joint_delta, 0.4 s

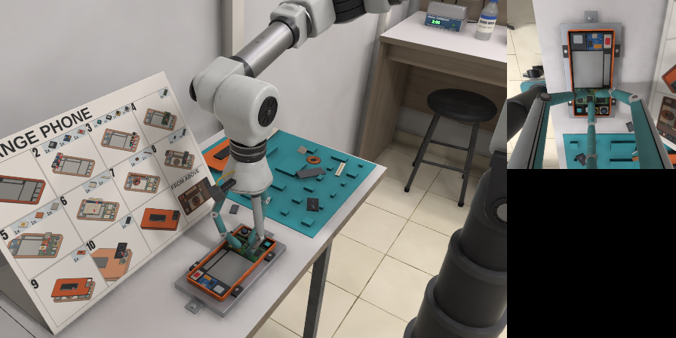R joints 76 2 -104 84 -104 75 -61, 383 159 31, 0 0 -100, 84 -55 0, 18, tips 0 -16 199, 12 8 198, -14 8 199. Torso joints 437. Base. Camera 50 680 626, 43 -70 -56, -84 -54 3

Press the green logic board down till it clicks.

R481492488473488485489493t500506498i495496498m507496498 T499 B500500500
